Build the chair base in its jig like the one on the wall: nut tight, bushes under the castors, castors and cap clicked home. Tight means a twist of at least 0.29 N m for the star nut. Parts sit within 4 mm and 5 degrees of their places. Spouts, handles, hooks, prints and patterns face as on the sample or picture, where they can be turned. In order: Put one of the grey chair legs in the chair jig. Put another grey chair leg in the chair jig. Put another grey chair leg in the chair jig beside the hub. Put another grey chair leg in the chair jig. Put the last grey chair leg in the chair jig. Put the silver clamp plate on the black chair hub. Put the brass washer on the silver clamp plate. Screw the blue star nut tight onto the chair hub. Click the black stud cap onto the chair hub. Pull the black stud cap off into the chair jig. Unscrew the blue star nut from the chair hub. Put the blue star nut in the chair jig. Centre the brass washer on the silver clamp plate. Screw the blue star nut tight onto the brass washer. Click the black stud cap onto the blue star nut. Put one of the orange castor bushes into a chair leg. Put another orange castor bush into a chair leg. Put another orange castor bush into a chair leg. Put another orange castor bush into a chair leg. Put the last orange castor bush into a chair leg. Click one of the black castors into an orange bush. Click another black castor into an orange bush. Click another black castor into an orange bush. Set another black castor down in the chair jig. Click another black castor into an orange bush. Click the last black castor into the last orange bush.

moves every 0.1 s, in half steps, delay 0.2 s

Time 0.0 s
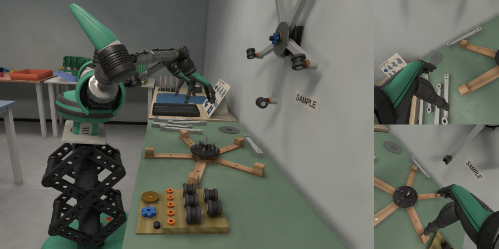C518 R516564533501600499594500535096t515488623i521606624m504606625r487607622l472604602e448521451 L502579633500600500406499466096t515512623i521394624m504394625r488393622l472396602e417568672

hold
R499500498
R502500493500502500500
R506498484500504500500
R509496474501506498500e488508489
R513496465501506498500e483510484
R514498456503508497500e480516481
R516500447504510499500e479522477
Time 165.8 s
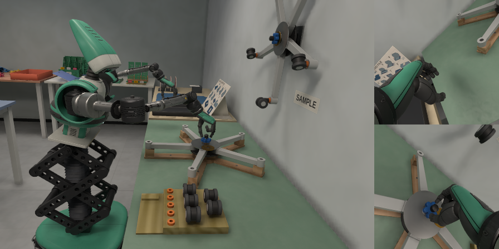C518 R532615562500600501600499508019t515523625i515571625m506543575r490540566l479539559e451568496 L474597689500600499400500502053t515487625i521420626m504420625r487420621l472418609e369569710

Rt500505500i500494500
Rt500505500i501494500
Rt500500499i501494500
Rt500507498i501493498m500500499r500500499
Rt501513496i502488496m500500497r500500497l500500498
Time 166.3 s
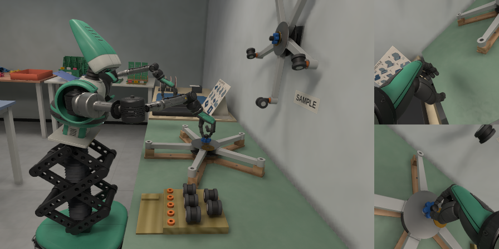C518 R532615562501600501600499508009t515529625i515563626m506543575r490540566l479539559e451568496 L474597689500600499400500502053t515487625i521420626m504420625r487420621l472418609e369569710

Rt502519494i503483493
Rm500500497r500500497l501500497
Rt502519494m500500497r500500497
Rm500500497l501501498
Rm500500497r500500497l500500498
hold
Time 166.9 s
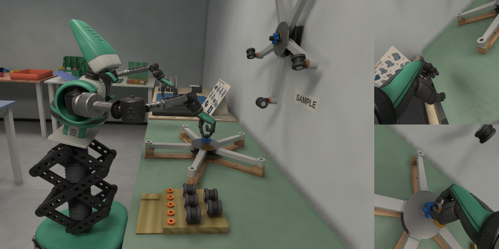C518 R532615562500600501600499508007t515531624i516561625m506544570r490540562l479539556e451568496 L474597689500600499400500502053t515487625i521420626m504420625r487420621l472418609e369569710

R500496500t503518494m500500497r500501497l500500498
R500492500
R500488500m500500497r500501498l500501498
hold
Rm500501497r500501498l500501498
hold
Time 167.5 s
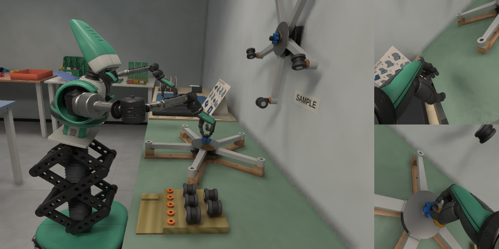C518 R532615562500600501600500508007t515531624i516562625m507544566r490541558l478540553e451568496 L474597689500600499400500502053t515487625i521420626m504420625r487420621l472418609e369569710

hold
Rt504518494r500502499l500501500 Lt504497500i500496500m500499500
Lt530482498i501481498m500489501r500495501l500499500
Lt550460486i503458488m500468501r499481500l497492498
R498492501 Lt548440468i504453480m500441486r497458493l493478491
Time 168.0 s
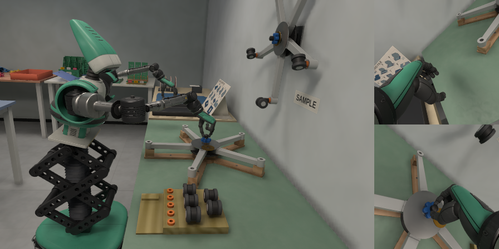C518 R532615562500600501600500508008t515530624i516561625m507545563r490543556l478541551e451568496 L474597689500600499400500502053t518485625i521417626m504419626r487420621l472418609e369569710

Lt518433456i504461476m500447480r496448480l490470484
Lt487445462i503479483m500469483r497459477l492472482
Lt487472479i501490490m500489491l496485489
Lt495493494i499500500m500498498l499495495
Lt500507506i493522519m500520512r500507506l500501501
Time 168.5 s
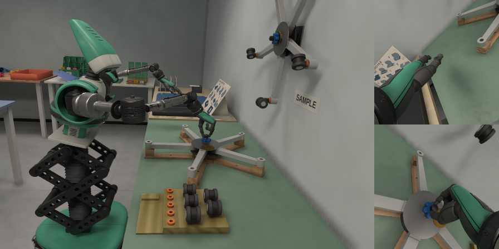C518 R532615562500600501600500508008t516530624i516561625m507545563r490543556l478542551e451568495 L474597689500600499400500502031t563402578i526360600m504354609r483360602l462383592e369569710

Lt494521513i491554530m500567515r502548522l502520512
Lt482534512i492580522m501595483r505590502l510561508
Lt470542502i497565508m502576457r507587463l515575479
Lt470536496m501534458r506550451l511552459
Lt481522493m501507480l508517464
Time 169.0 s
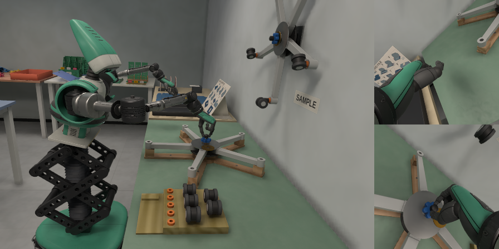C518 R532615562500600501600500508008t516530624i516561625m507545563r490543556l478542551e451568495 L474597689500600499400500502000t547425589i516426629m505439610r486432614l469427603e369569710

Lt491509495i500503499m501502493r500502491l503502484
Lt497502497i500503499m501500495r500500494l501500495
L502500493t497502498i500505498m500500496r500500495
L508502479499504498500
L520506455498508494500t499502499i501504499
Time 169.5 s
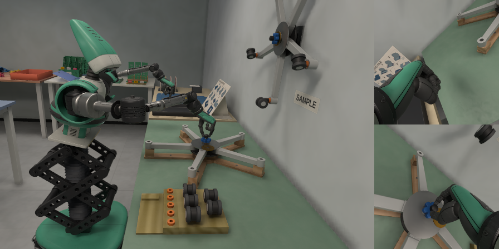C518 R532615562500600501600500508008t516530624i516561625m507545563r490543556l478542551e451568495 L474597689500600499400500502000t523454582i517448626m506457576r490460570l477461561e369569710

L533512428496514493500i501504499
L544516408495516491500i500503499
L548518400495518491500i500499500
L549516398495518491500
L549516398495518489500i500499500
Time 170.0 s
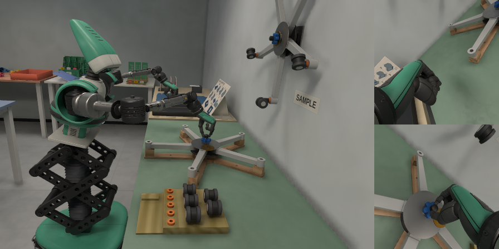C518 R532615562500600501600500508008t516530624i516561625m507545563r490543556l478542551e451568495 L482600673505600497401505512000t521456581i518454624m506456574r490460566l478461560e377571710

L549516398495518489500i500502500
L549518398495518489500e573516485
L549516398493518490500
L550516400493518490500i500498501
L549518398495518489500i500498501
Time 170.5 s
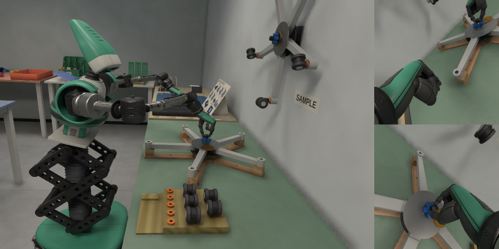C518 R532615562500600501600500508008t516530624i516562625m507545563r490543556l478542551e451568495 L494605649511599491404513526000t521456581i517454624m506456574r490460566l478461560e396575708

L549518398495518489500
L549516398495518489500
L550516400495518489500
L550518400495518489500e568518447
L550518400495518489500e564516442
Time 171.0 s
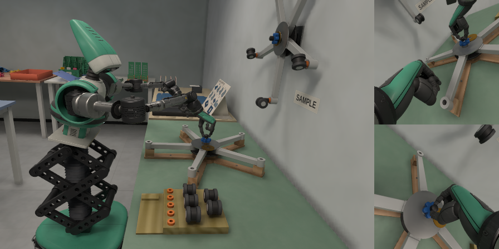C518 R532615562500600501600500508008t516530624i516562625m507545563r490543556l478542551e451568495 L508609619517597483412523542000t521456581i518452625m506456574r490460566l478461560e416581698

L550516400495518489500e561516436
L550518402495518489500e557520431
L549520404495516489500e552518428
L547522411495516491500
L540530424496512493500
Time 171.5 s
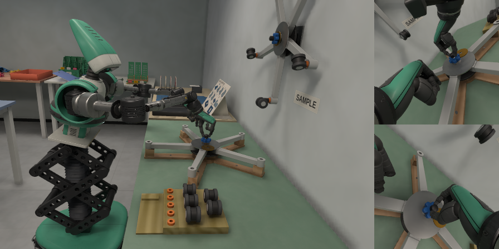C518 R532615562500600501600500508008t516530624i516562625m507545563r490543556l478542551e451568496 L521614593522595476422532554000t521456581i518452625m506456574r490460566l478461560e433586682

L533542442496508495500
L523546464
L512542484499500496500
L505532496
Rt504518494 L501526502
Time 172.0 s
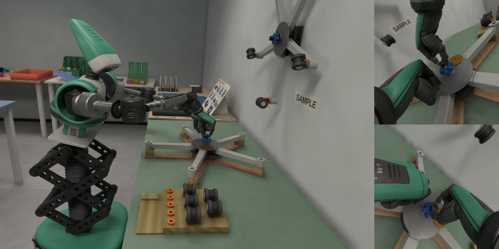C518 R532615562500600501600500508008t516530624i516561625m507545563r490543556l478542551e451568496 L529624577523593471428536559000t521456581i518452625m506456574r490460566l478461560e441591666

L499522502
Li499499500
hold
hold
Li499498501
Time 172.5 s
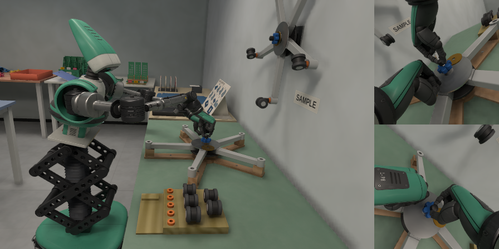C518 R532615562500600501600499508007t517531624i516562625m507545563r490543556l478542551e451568496 L529626576526592470429539559000t521456581i517453624m506456574r490460566l478461560e441593665

Rt504530488i504471487m500500501r500499501 L499524504
Rt507545475i509457473 L499526504
R500490500t507549470i510453467l501500500 L501530504i500501500
R502486499r499501500 L501532504i499500500
R504480499i512451466m500500499 L501534504
R504476499t507545471r500501499 Li500499500
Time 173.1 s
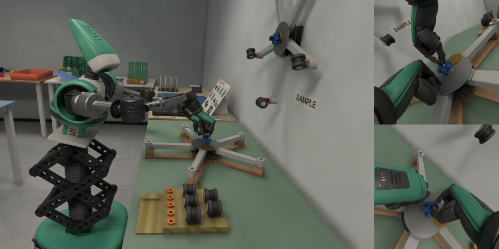C518 R531615562500600501600500508005t517534624i515564625m507545564r490542557l478542551e451568496 L529626576526592470429539558000t521456581i517453624m506456574r490460566l478461560e441593665

R506474498
R505478496t503539475i513450466
R503498497t499528480i509462473
Ri509462473
Rt491489507i499506504m500499512r500497510l501497509
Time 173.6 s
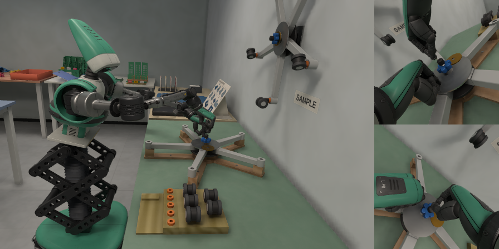C518 R531610562501600502600499508000t525551617i517553622m507545562r490543556l478542551e451566496 L529626576526592470429540558000t521456580i517453624m506456574r490460566l478461560e441594665

Rt490491507i499505504
Rt491494505i500502502
Rt495499501i500496500
Rt499501500i500494500
hold
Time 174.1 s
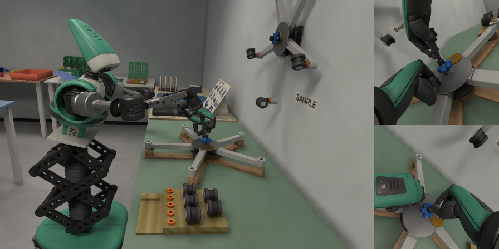C518 R532610562501600501600499508000t516542624i516557626m507543574r490540565l479539560e451566496 L529626576526592470429540558000t521456580i517453624m506456574r490460566l478461560e441594665

Rt502522491i504479490m500500498r500500499l500501498 L504504499500500500500i499498501
Rt506541476i509462475m500500497r500500497l500500497
Rt509550463i512454461m500500497l501500497 Li499497501
Rt509548464i511456463m500500497r500500497l501500497 L501504502
Rt511545464i511457463m500500497r500500497
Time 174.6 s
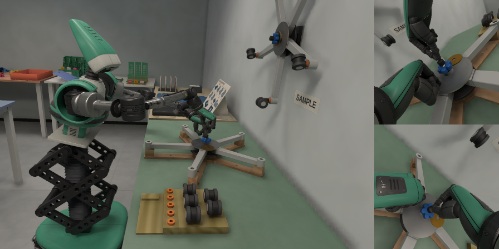C518 R532610562500600501600499508000t513544624i517551625m507544572r490540564l479539558e451567496 L530626576527591469429540558000t521456580i517453624m506456574r490460566l478461560e441594665

Rt513533472i509473472m500500499l500500498
Rt510514489i504493492m500498501r499500500l501500500
Rt505483505i498522510m500498503r500500502l500500502
R500502500t503462509i496542515m500499503
Rt502461510i496541513r500500502
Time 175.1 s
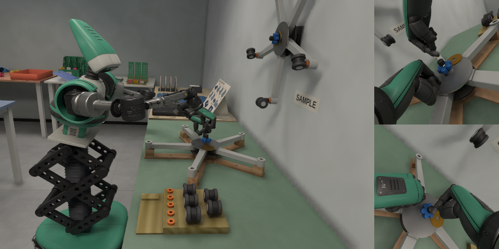C518 R532610562501600501600499508000t510559614i521531612m506547569r490540561l479539555e451566496 L530626576527591469429540558000t521456580i517451625m506456574r490460566l478461560e441594665

Ri498532508m500499503r500500502l500500502
Rt502489502i499510501m500498503r500500502 Li500499500
Rt501498500i499501500r500500502l500500502
Rt501501500 Li499500500
Rt501501500i499498500 Li499497501
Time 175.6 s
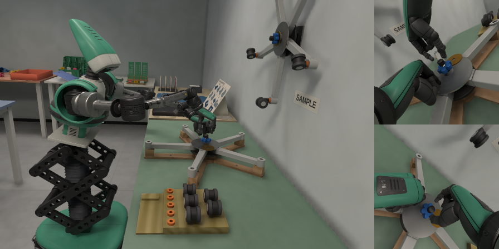C518 R532610562501600501600499508023t513521624i517573626m506544574r490540565l479539559e451566496 L530626576527591469429540558000t521456580i517451625m506456574r490460566l478461560e441594665

Rt501501500 Li499498501
Rt501501500 Li500501500
Li500502499
Rt501501500 Li500503499
Ri499499500
Rt501501500
